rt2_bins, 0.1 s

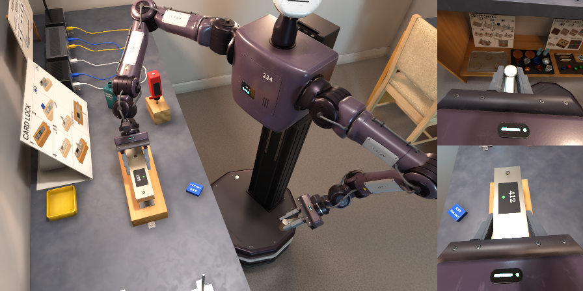R 517 -150 108, 30 70 -65, 92 -39 0, 58. L 217 290 -18, 73 -38 -57, -46 -89 0, 23. Base. Camera 814 510 1066, -46 -45 -77, -74 67 5

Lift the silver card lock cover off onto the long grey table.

0 142 129 129 128 128 128 144 128 128 128 128 128 128 255 128 128 128
